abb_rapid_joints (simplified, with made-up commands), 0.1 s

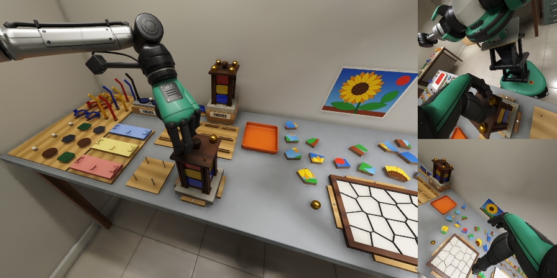R joints 129 80 -68 109 -87 104 -151, 409 -364 418, 1 0 -100, 100 -1 1, 96, tips 15 -12 123, 21 106 124, 4 106 125, -13 107 122, -28 104 102. L joints 126 45 -112 97 144 -87 -95, 421 133 193, 0 1 -100, 76 65 1, 24, tips 15 -28 124, 24 -67 125, 6 -66 125, -10 -40 62, -22 -40 55. Torso joints 207. Base. Head 9 33. Camera 163 13 460, 72 13 -68, 15 -99 -3
T_ROB_R: MoveAbsJ [129.3,80.2,-67.5,108.6,-86.7,104.4,-151.0], v10, fine, tool0;
T_ROB_R: g_MoveTo 96.0;
T_ROB_R: Set_thumb [14.9,-12.0,123.1];
T_ROB_R: Set_index [21.1,105.7,124.2];
T_ROB_R: Set_middle [3.9,106.3,125.3];
T_ROB_R: Set_ring [-12.5,106.7,121.6];
T_ROB_R: Set_little [-28.1,104.4,102.2];
T_ROB_L: MoveAbsJ [125.7,45.3,-112.3,96.9,144.1,-87.3,-94.8], v10, fine, tool0;
T_ROB_L: g_MoveTo 23.8;
T_ROB_L: Set_thumb [14.6,-27.6,123.9];
T_ROB_L: Set_index [24.2,-66.8,125.5];
T_ROB_L: Set_middle [5.8,-66.2,124.9];
T_ROB_L: Set_ring [-9.9,-39.9,61.7];
T_ROB_L: Set_little [-21.5,-39.7,55.3];
Set_torso [206.8];
Set_base [0.0,0.0,0.0];
Set_head [8.6,33.3];

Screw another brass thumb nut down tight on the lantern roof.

T_ROB_R: MoveAbsJ [129.2,80.3,-67.6,108.7,-86.8,104.4,-151.0], v10, fine, tool0;
T_ROB_L: MoveAbsJ [131.4,55.4,-116.7,107.3,141.3,-70.0,-70.9], v500, fine, tool0;
T_ROB_L: g_MoveTo 24.0;
T_ROB_L: Set_thumb [14.8,-27.8,123.9];
T_ROB_L: Set_index [24.2,-66.9,125.5];
T_ROB_L: Set_middle [5.8,-66.3,124.8];
T_ROB_L: Set_ring [-9.9,-40.8,64.7];
T_ROB_L: Set_little [-21.6,-38.9,58.5];
Set_base [0.0,-0.1,0.0];
